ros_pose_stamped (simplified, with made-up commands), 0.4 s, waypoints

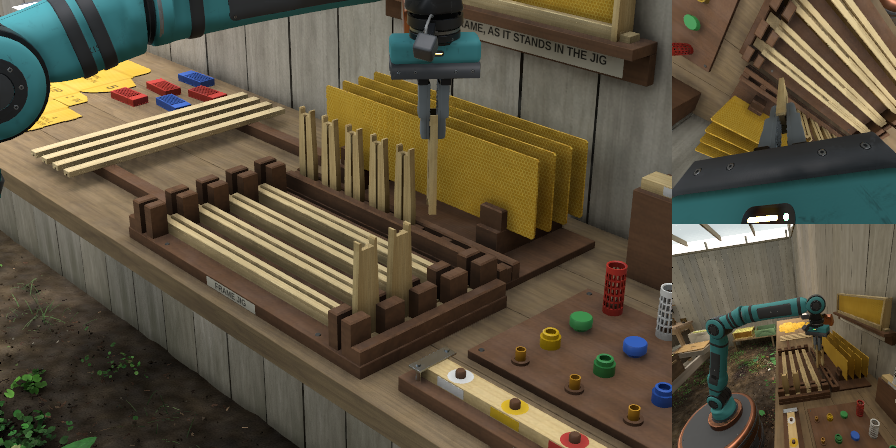R 706 -398 1039, 0 0 -100, -55 83 0, 9. Base. Camera -499 -1036 1550, 76 50 -43, 54 -84 -2
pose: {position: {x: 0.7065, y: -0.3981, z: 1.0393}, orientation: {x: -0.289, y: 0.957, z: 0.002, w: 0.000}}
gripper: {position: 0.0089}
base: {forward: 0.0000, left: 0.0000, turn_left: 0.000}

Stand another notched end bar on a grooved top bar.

pose: {position: {x: 0.6509, y: -0.4284, z: 1.0402}, orientation: {x: -0.029, y: 1.000, z: 0.002, w: 0.000}}
gripper: {position: 0.0000}
base: {forward: 0.0008, left: 0.0005, turn_left: 0.000}
